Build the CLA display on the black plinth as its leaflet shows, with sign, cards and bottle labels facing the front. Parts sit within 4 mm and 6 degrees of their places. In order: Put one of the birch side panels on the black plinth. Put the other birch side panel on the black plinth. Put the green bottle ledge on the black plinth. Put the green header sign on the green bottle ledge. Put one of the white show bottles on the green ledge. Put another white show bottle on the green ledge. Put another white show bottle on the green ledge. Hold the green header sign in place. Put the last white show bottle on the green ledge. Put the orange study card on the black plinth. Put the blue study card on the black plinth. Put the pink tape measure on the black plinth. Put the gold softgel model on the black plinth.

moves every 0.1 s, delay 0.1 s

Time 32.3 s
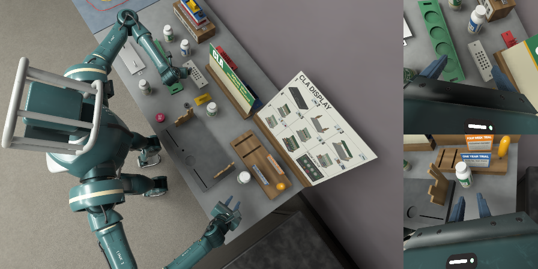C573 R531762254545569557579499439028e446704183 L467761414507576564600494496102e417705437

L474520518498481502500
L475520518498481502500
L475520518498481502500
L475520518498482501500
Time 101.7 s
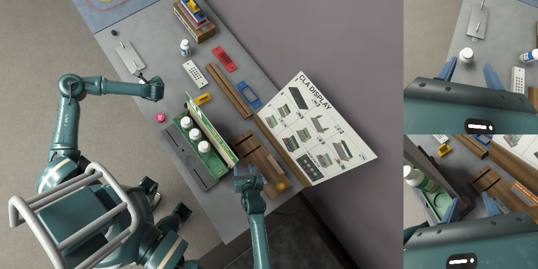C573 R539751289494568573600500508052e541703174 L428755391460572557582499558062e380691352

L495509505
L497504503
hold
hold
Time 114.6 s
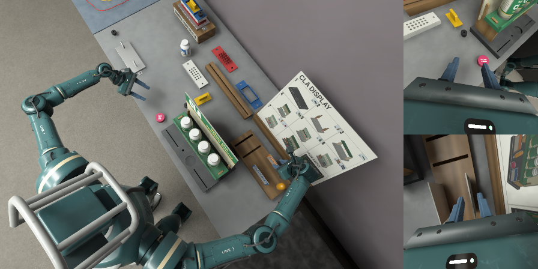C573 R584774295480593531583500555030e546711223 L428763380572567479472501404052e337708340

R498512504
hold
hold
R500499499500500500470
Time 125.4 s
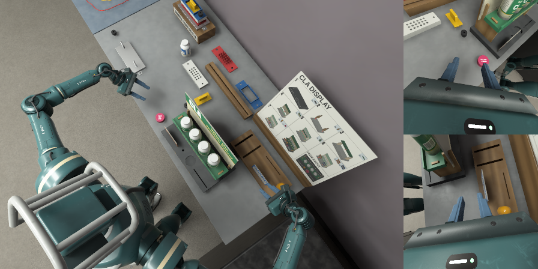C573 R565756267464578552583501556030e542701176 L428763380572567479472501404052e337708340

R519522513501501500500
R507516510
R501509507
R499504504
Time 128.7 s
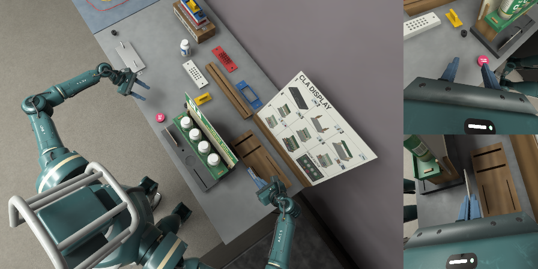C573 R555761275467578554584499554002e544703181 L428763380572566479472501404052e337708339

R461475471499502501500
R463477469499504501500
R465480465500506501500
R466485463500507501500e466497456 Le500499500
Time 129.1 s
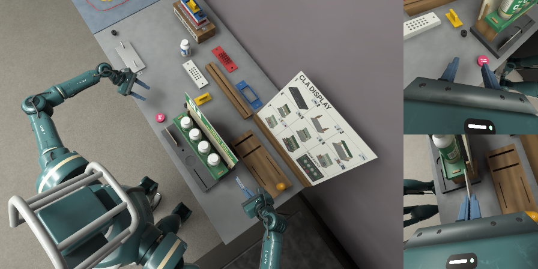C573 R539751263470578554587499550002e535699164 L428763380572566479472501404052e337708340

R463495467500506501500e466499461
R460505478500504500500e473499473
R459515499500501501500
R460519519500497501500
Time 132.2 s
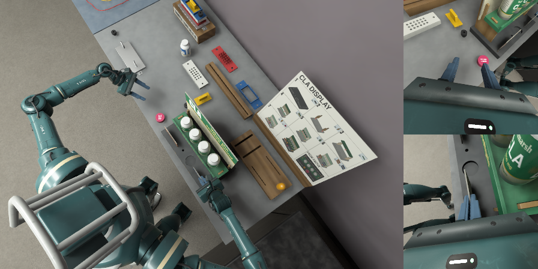C573 R494777279462576553581500558002e545709186 L428763380572566479472501404052e337708340

R500499500
hold
hold
R500500500
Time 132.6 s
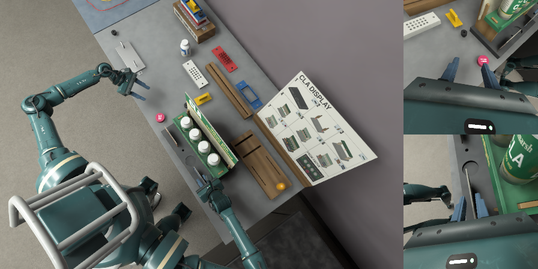C573 R494777279462576553581500558022e545709186 L428763380572566479472501404052e337708340

hold
R500499499 L500501499500500500520
R503494496 L500504494500497501500
R506488492 L500509486500493502500
R510481487 L499515477501488504500
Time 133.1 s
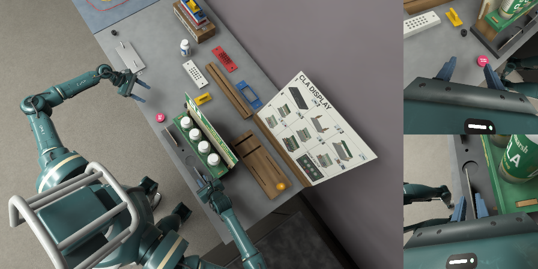C573 R495776278462576553581500558022e544708185 L428764379572567481474501403069e336708339

R511477483 L498519470501484506500
R510478485 L498522466500482506500
R508484490 L499522466500481506500
R504492495 L503523472499484505500
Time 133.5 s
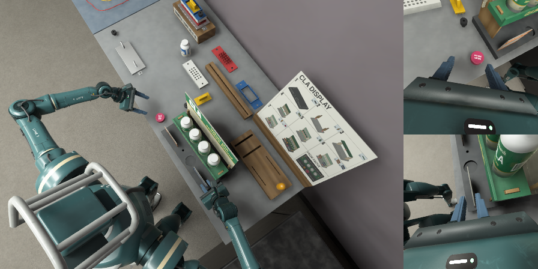C573 R499767271463576553581500558022e541704175 L427772366569572498497501400072e328705334

L507521480499489503500
L508517490499494502500
L507510497
L504504501
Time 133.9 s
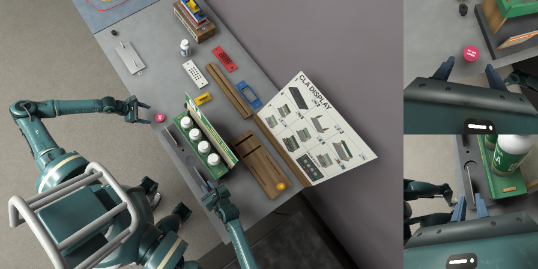C573 R500766271462576553581500558022e540703172 L430779359566575507510500401072e328706333

hold
L500500500
hold
L501501500
L507506500
L513512501500500499500
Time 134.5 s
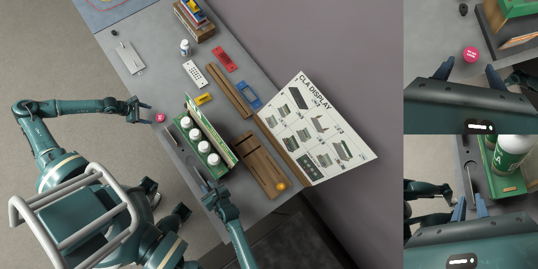C573 R500766271462576553581500558022e540703172 L430780359566575507510500401072e329707334

L519519502
L521522503
L519520502
L514516502501500500500
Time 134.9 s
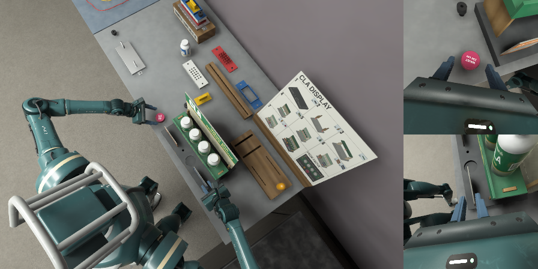C573 R500766271462576553581500558022e540703172 L437787359566574507510500401072e336711339

L507509501
hold
hold
L500499500500500500460
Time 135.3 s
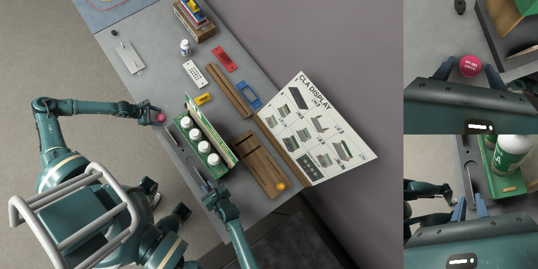C573 R500766271462576553581500558022e540703172 L441792359566574507510501401072e340714340

L500500500500500500460
L500500501500500500460
L500500500500500500460
L500500500500500500460
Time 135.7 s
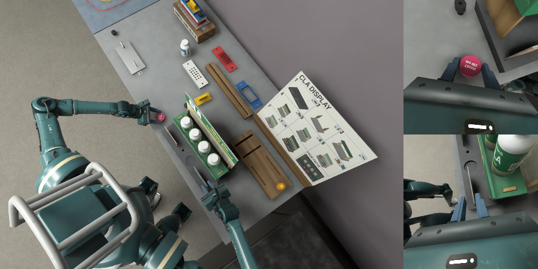C573 R500766271462576553581500558022e540703172 L441791360566574507510501401049e340714340

L500500500500500500490
L500500500500500500490
L500500500500500500490
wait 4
L500490499
L500479497500501500500
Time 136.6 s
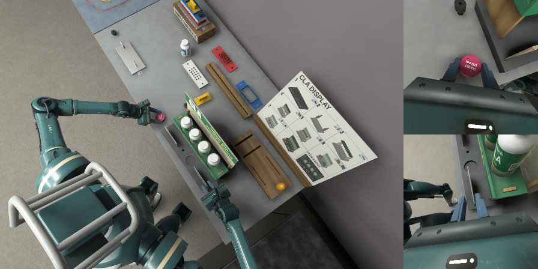C573 R500766271462576553581500558022e540703172 L441791359566574507510501401048e340714340

L500466493500503500500
L500458487500505501500
L501453479500507500500
L504454470500510498500
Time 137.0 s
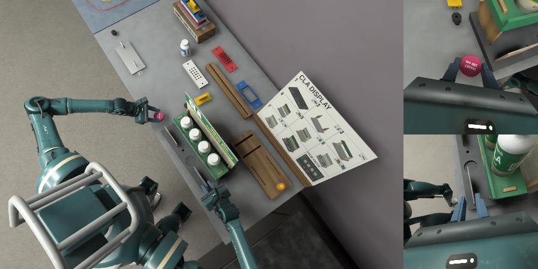C573 R500766271462576553581500558022e540703172 L441779357566575505507501400048e336710339

L508463462499513496500
L513473455499516495500e501493501
L520485451499515496500
L525494451500512498500
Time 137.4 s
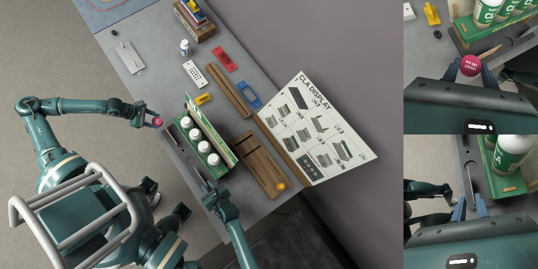C573 R500766271462576553581500558022e540703172 L444763342569572493489501401048e333706337

L529501451500510500500
L530505452500509501500
L530507454500508502500
L531509455500506502500
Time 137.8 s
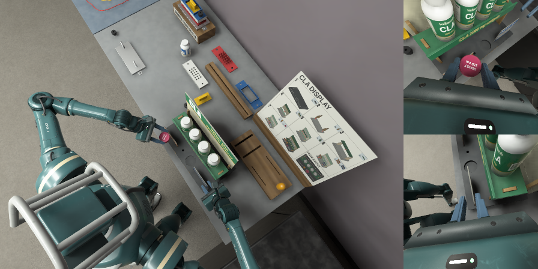C573 R500766271462576553581500558022e540703172 L455762322568571482474501403048e344709344

L533512459
L535516463500500502500e554525508
L537521474501494502500e553529502
L536525485501488502500e547533495
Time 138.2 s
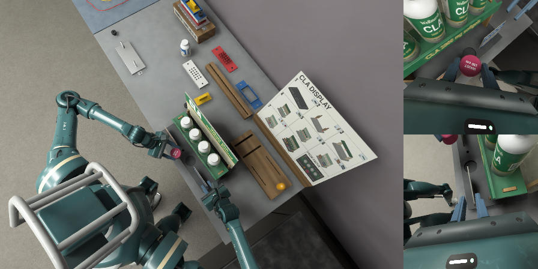C573 R500766271463576553581500558022e540703172 L468767304565573479469500405048e365718348

L529524496500485501500
L521521502500486501500
L512517504500490500500
L506513503501495500500
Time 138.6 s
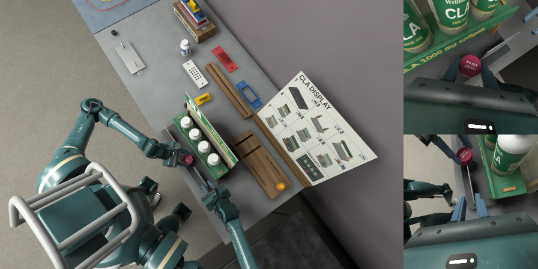C573 R500766271463576553581500558022e540703172 L481777300566574491486500401048e381730345

L502507502
hold
hold
hold
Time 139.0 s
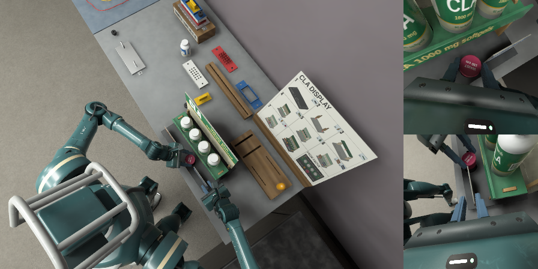C573 R500766271462576553581500558022e540703172 L482780301566575494490501400048e382733344

L500505500499500500500
L500510501499500499500
L500513501
L500512501
L500510499
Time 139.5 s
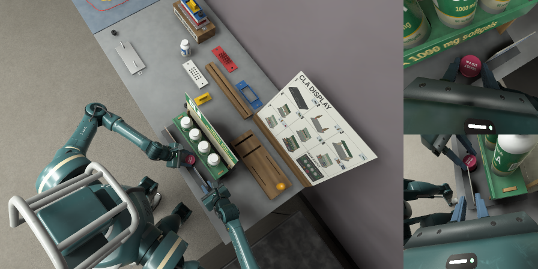C573 R500766271462576553581500558022e540703172 L482784301567574494490500400048e381735343

L500508500
L500505500
hold
hold
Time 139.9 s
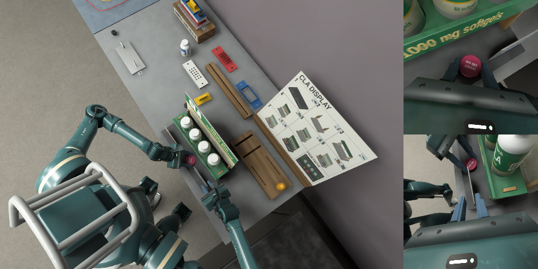C573 R500766271462576553581500558022e540703172 L482787301567574494490500400048e381737342

L500500500500500500510
L500500500500500500508
hold
hold
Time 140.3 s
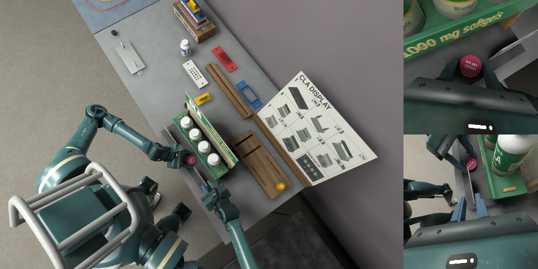C573 R500766271462576553581500558022e540703172 L482787301567574494490500400056e381737342

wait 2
R507498494500502500532 L493492501
R516496486500504500500 L485483501e488488506
R526493476500507500500 L479473501e483482509
R533491469499508499500 L478466499500499500500e483480509
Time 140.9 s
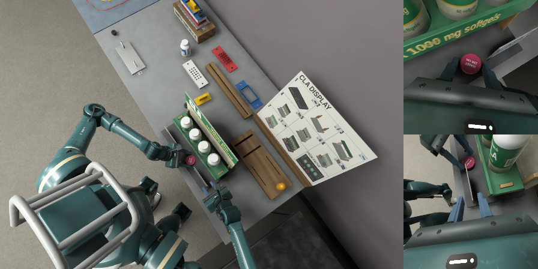C573 R503765268464576554583500556036e538702168 L480784301567574494490500400056e378735343

R538490464499510499500 L485456496499498500500
R540490463499510500500e465491460 L494449492500497500500
R542490464499511500500e465496466 L501445493500497500500
R543490466499511500500 L501446499500497500500
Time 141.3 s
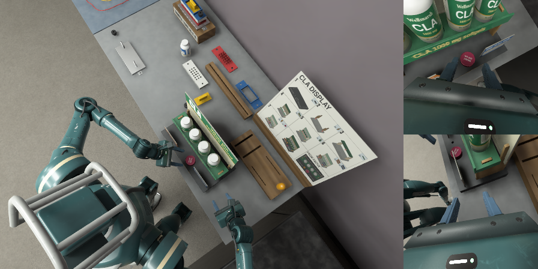C573 R518761254472577557590500544054e525697151 L473766300568574495493500400056e375727347

R547492470499513500500 L494458518500500500500
R550494476499514500500 L485474535500503499500
R554497488499515500500 L481491547499504498500
R556499499500517500500 L479504550499505497500e443485491
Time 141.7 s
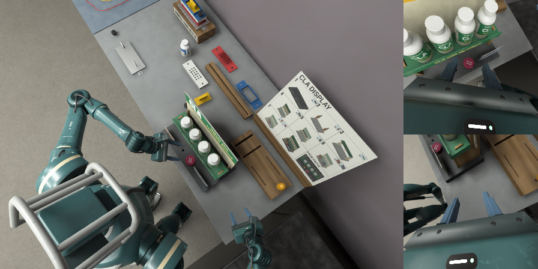C573 R537758241482578560596500527054e514696143 L471749306568573496494500400056e371716350

R556502511500518499500 L479512551500506497500e448487488
R554502519499518499500 L479513551500506497500
R552502526497518500500 L479514550500506497500
R550501530496518500500 L479514550500506498500
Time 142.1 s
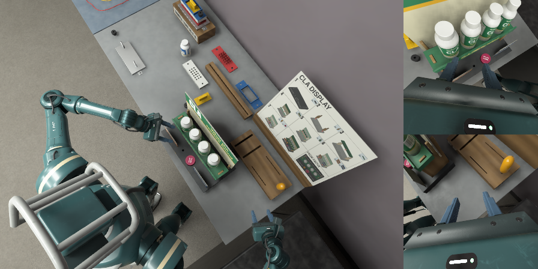C573 R559758243498578562600500503054e521697148 L462752327570571490486500401056e350711346

R547500533495517500500 L479514550500506498500
R542500533494516500500 L479513549500506497500
R533504530495513500500 L479513547499506497500
R522509524497509500500 L481512544500506498500
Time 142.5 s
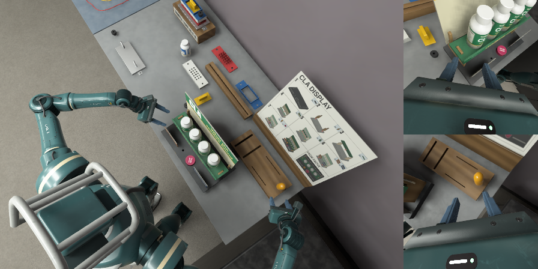C573 R579758255511582556598501480054e534699162 L454758348571568484478500402056e342711342

R512511515 L485509535500505498500
R505509508 L490506523500504499500
R501505503500501499500 L495503511
hold
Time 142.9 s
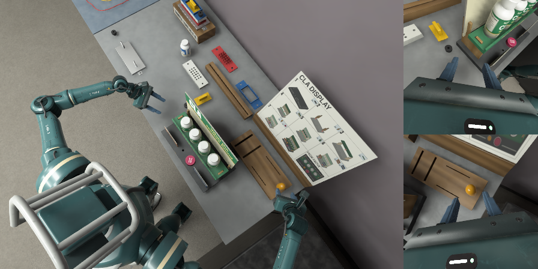C573 R586762262515584552596501472054e539701170 L447762363572566478472499404056e342714341

L500500500
L500500500
R500501501
R501507505
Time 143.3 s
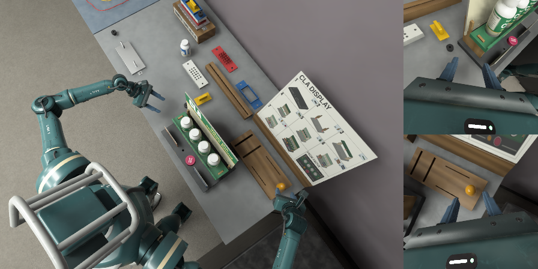C573 R586762262516584552596500471054e539701171 L447763364571567478471500404056e342714342

R502515511
R504523515e509503518
R505527517
R505523515
